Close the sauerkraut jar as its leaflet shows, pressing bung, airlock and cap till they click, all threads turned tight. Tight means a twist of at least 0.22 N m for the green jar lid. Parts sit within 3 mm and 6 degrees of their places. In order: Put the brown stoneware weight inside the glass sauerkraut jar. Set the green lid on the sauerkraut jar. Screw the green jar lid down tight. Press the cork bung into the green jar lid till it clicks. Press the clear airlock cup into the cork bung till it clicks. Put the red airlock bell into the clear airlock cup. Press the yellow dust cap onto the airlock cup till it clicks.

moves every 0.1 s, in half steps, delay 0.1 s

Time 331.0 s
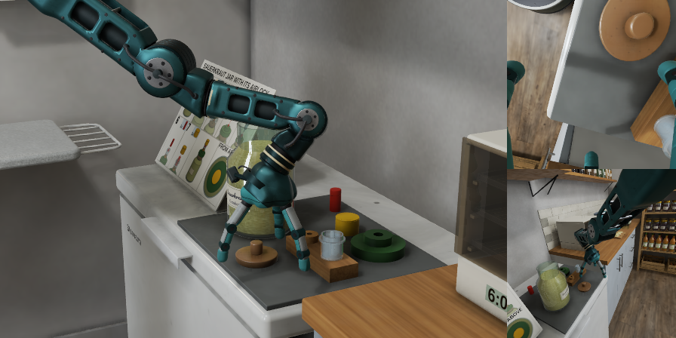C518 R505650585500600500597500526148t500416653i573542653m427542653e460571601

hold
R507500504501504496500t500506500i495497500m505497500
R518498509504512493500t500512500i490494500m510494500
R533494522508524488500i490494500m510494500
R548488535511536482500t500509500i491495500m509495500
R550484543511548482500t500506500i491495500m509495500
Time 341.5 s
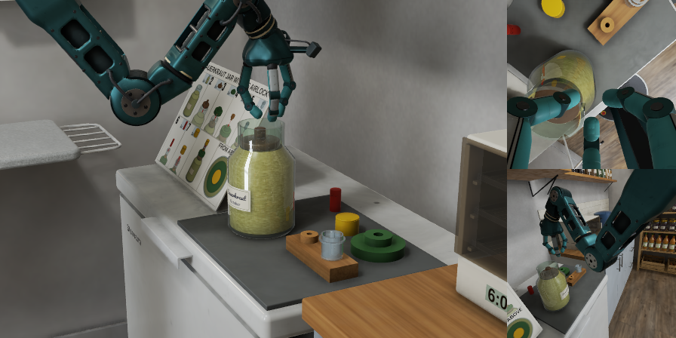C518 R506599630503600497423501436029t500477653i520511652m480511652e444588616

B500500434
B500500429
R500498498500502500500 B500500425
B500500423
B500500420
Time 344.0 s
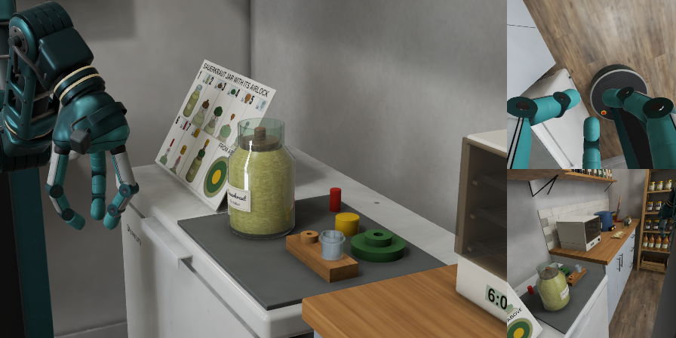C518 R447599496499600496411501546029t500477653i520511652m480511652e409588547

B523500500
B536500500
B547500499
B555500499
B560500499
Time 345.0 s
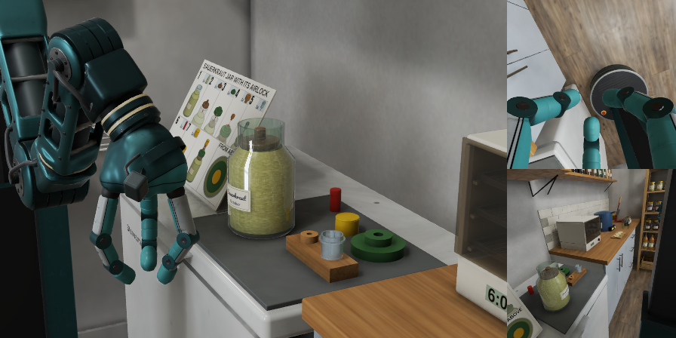C518 R470599453498600496411500546029t500477653i520511652m480511652e432588504

B543500499
B532500499
B520500499
B508500500
B501500504
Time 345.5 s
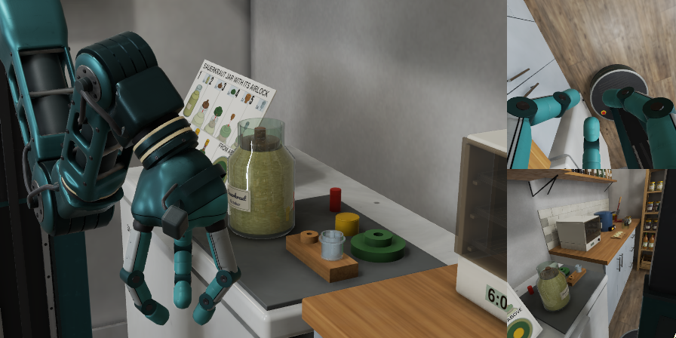C518 R480599433498600496411500546029t500477653i520511652m480511652e442588486

B499500511
B500500520
B500500527
B500500534
R503502499 B500500541
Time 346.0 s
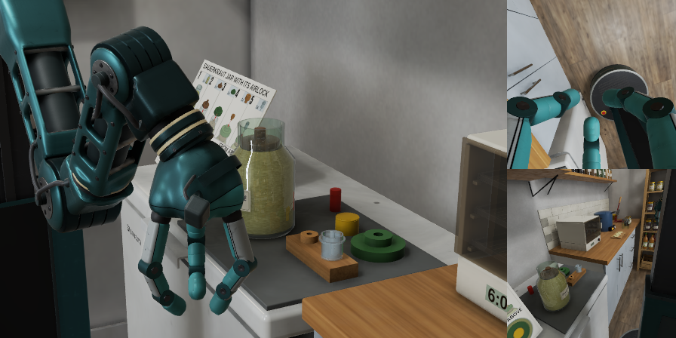C518 R485599438499600496409501542029t500477653i520511652m480511652e446588487

B500500548
R499498504 B500500554
R500498503 B500500559
B500500564
B500500569
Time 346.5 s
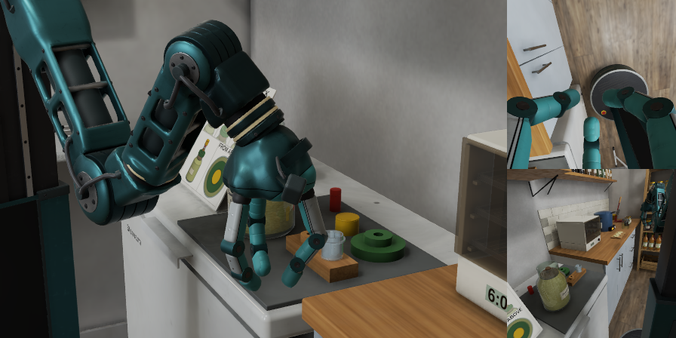C518 R504599455500600496403501524029t500477653i520511652m480511652e456588495

B500500573
R501500502 B500500576
B500500579
B500500582
B500500583
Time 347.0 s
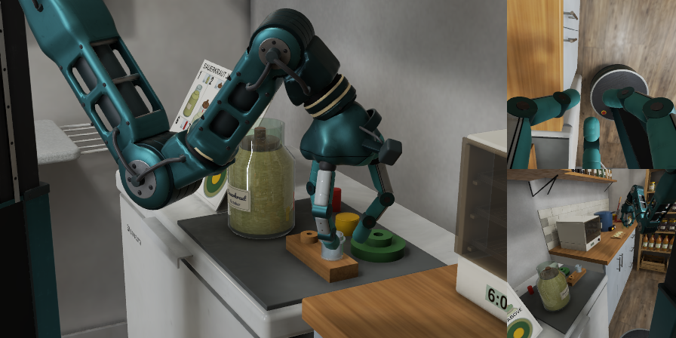C518 R527599485501600496400500496029t500477653i520511652m480511652e469588511

B500500583
B500500584
B500500583
B500500582
B500500579
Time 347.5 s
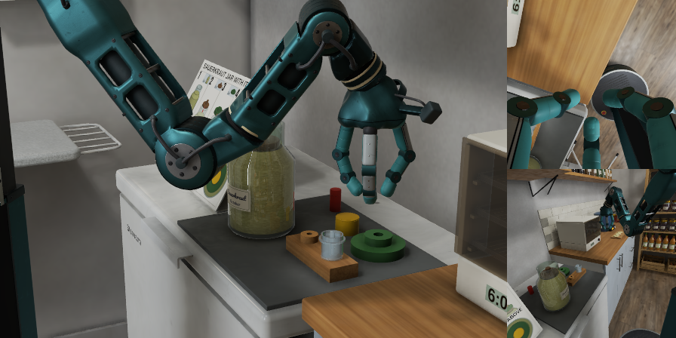C518 R540599525502600496406500466029t500477653i520511652m480511652e477588531

B500500576
B500500572
B500500568
B500500564
B500500558
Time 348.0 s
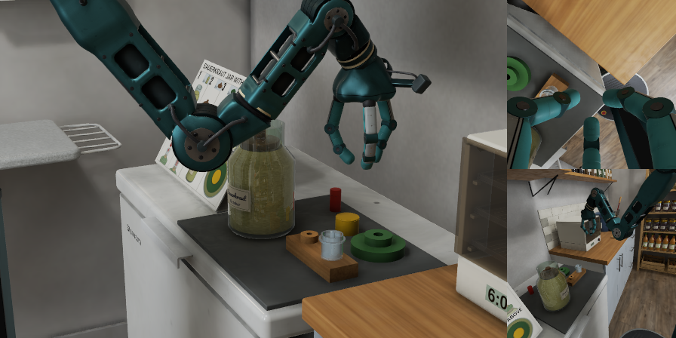C518 R541599563503600497420500441029t500477653i520511652m480511652e479588551

B500500552
B500500545
R500500498 B500500539
B500500532
B500500525
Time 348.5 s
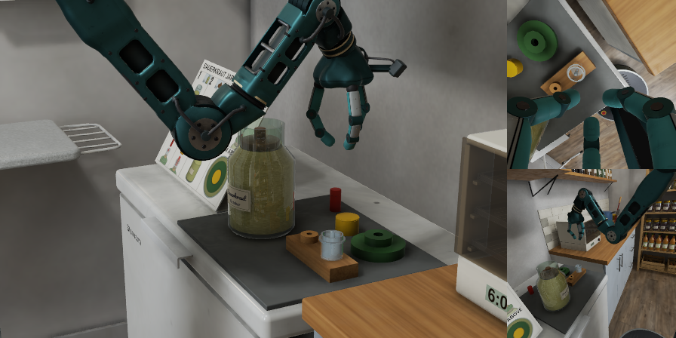C518 R536599587504600497432500427029t500477653i520511652m480511652e477588564

R501500498 B500500517
R501500496 B500500509
hold
hold
hold
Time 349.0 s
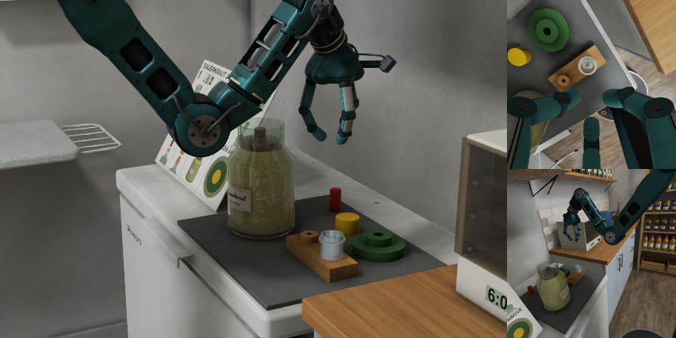C518 R534599594504600498436501423029t500477653i520511652m480511652e476588568

hold
hold
R510506509500496500500t500495500i504503500m496502500
R521516519499490502500t500490500i509505500m491505500
R537526535501484503500t500485500i514508500m487508500
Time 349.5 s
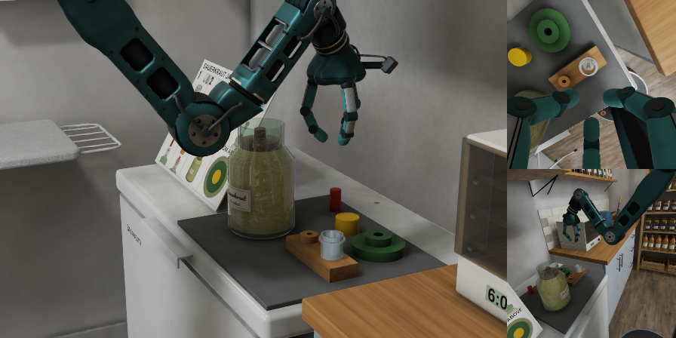C518 R535600595503600498438500421033t500474653i521512653m479512652e476588568

R550536548501478503500t500485500i514508500m486508500
R557542556501474503500
R561544560501474503500
R559542559504474501500
R554538555504476501500
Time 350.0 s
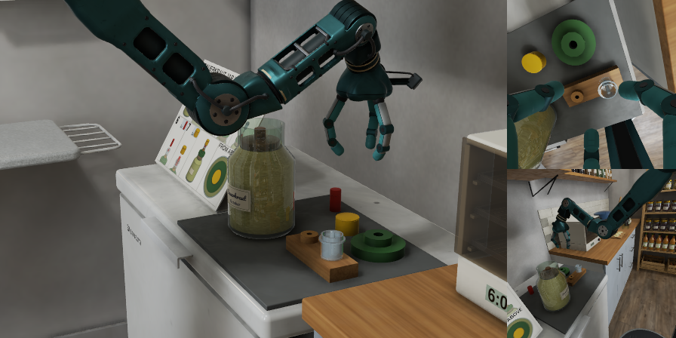C518 R549611609500600498456499410067t500458653i536521653m464521652e483581573

R541530543503482499500
R527520528503488499500
R513508513
R505502504501498498500
R500500500
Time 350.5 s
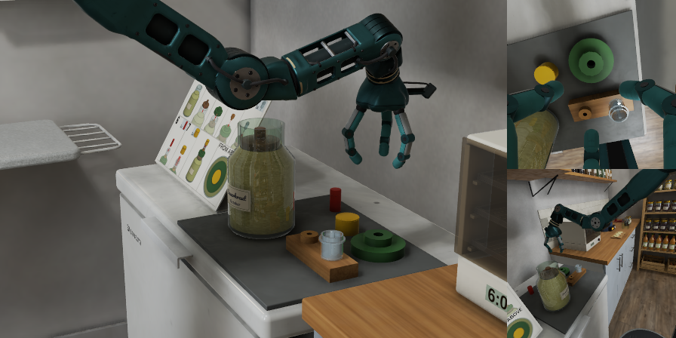C518 R557616617499600500468500405068t500458653i537521653m463521652e491571577

hold
hold
R500510500e500510500
R500526500e500526500
R500542500e500540500
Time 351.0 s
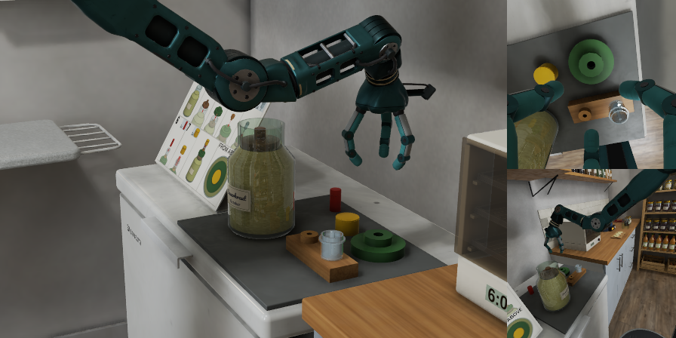C518 R557618617500600500468500405068t500458653i537521653m463521652e491572577

R500548500e500544500
R500548500e498544499
R500542500e500542500
R500530500e502540501
R500512500
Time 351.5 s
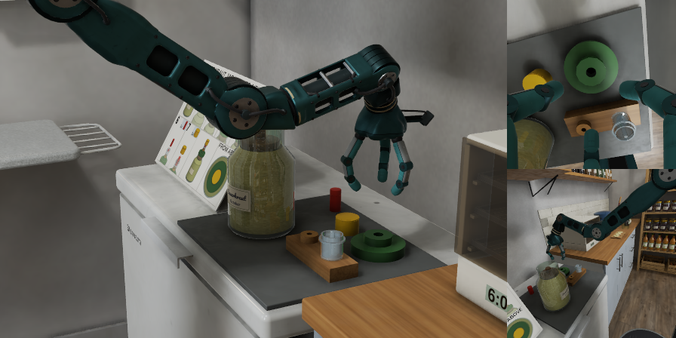C518 R557631617500600500468500405068t500458653i537521653m463521652e491583577

hold
hold
hold
hold
R502512501
R502524501
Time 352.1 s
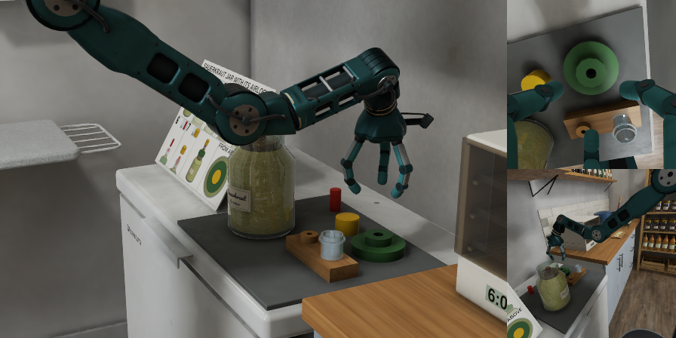C518 R557631617500600500468500405068t500458653i537521653m463521652e491586577

R504540501
R504554501
R502564501
R501566503
R502564501
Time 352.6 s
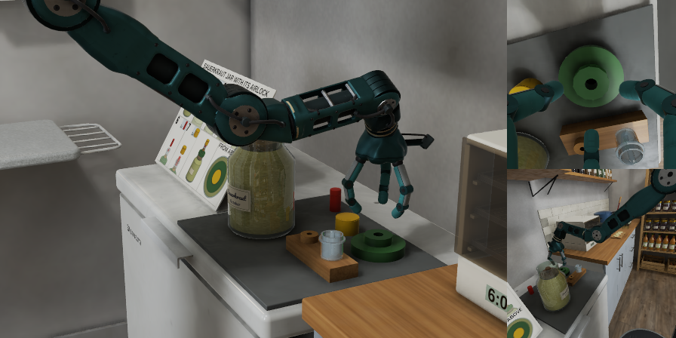C518 R558643617500600500468500405068t500458653i537521653m463521652e491586577

R502558501
R500546500
R500530500
R500514500
hold
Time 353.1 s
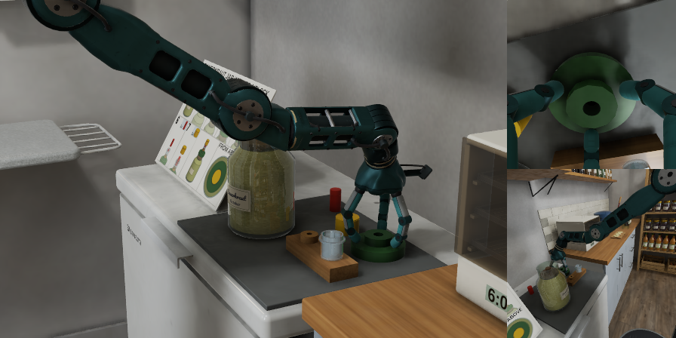C518 R558657617500600500468500405068t500458653i537521653m463521652e492584578

hold
Rt500506499i495497500m505497500
Rt500512499i490494500m509495500
R500502500t500507498i491495498m508495498
Rt500519494i476486491m524486491
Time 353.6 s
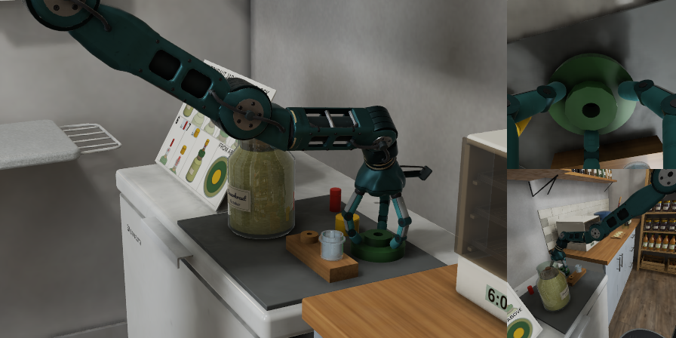C518 R558657617500600500468500405060t500463652i534520652m466519652e492584578

Rt500528488i465480480m535480481
Rt500530487i465480479m535480480
R500496500500498500500
R500488500
R498472506500492500500
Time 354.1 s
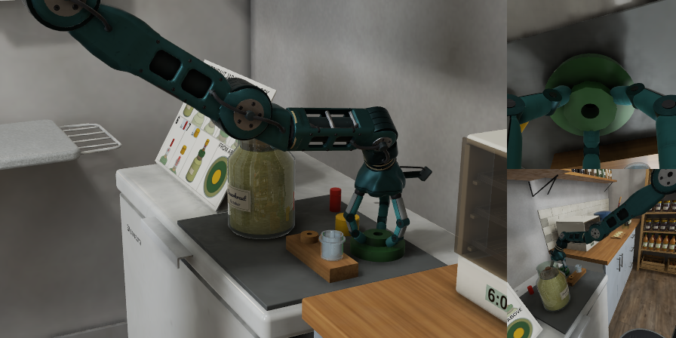C518 R558657617500600500468500405046t500468651i527515651m473515650e492584578

R491452514499480502500
R485430527499466502500
R479418539499454502500
R470416547499448502500
R466416554501446503500
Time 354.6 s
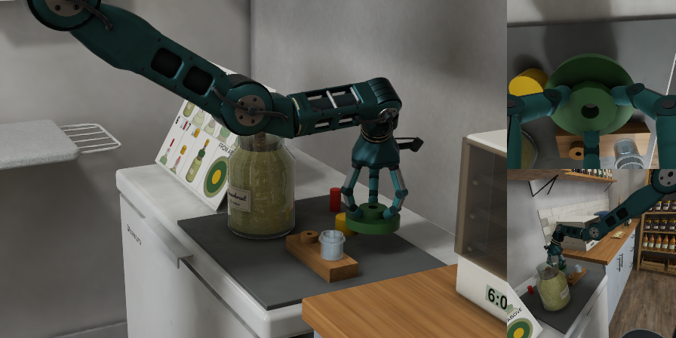C518 R555643623499600499492499400046t500468651i527515651m473515650e493582580

R462418559501448503500
R461420561499450502500
R459422560499452502500
R458422560499452502500t500530486i467480480m533480480
R458422558499454502500i467480480m532480480
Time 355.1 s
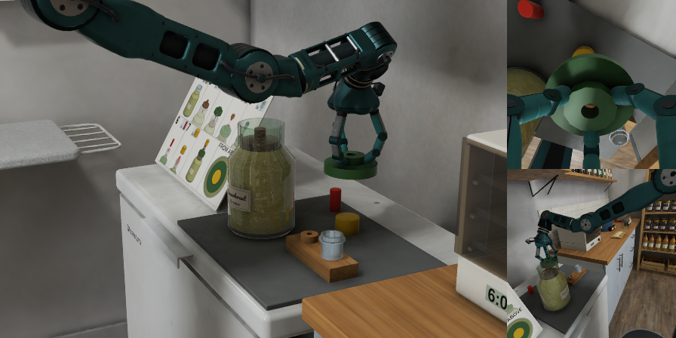C518 R545621639499600499539500408046t500468651i527515651m473515650e495570591

R458422558502454501500i467480480m532480480
R457426555502456501500i467480480m532480480
R456428553503456499500i468479480m532480480
R461440544503464499500i468479480m532480480
R473458531500476500500i468479480m532479480
